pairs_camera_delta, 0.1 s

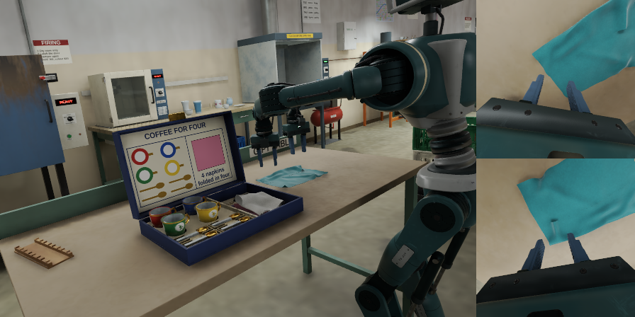R 263 -35 1510, 13 97 20, -91 20 -35, 46. L 122 18 1394, 15 94 29, 98 -9 -20, 46. Base. Camera 449, -10 -97 -24

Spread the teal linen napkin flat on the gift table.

R: position x=-1 y=-9 z=-2 | L: position x=-1 y=-9 z=-2 rotation rx=+0.1 ry=+0.0 rz=+0.0 | base forward=+0 left=+0 turn_left=+0.0
